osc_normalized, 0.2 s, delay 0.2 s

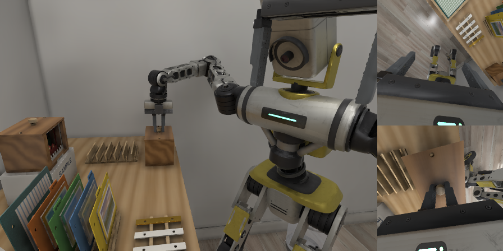R 180 -467 132, 0 0 -100, -84 55 0, 21. L 382 130 416, 0 0 -100, 0 -100 0, 110. Base. Camera 656 228 448, -64 -69 -33, -74 67 4

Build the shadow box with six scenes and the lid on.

[0.000, 0.000, 0.000, 0.000, 0.000, 0.000, -0.09, 0.000, 0.000, 0.000, 0.000, 0.000, 0.000, -1.00, 0.000, 0.000, 0.000]
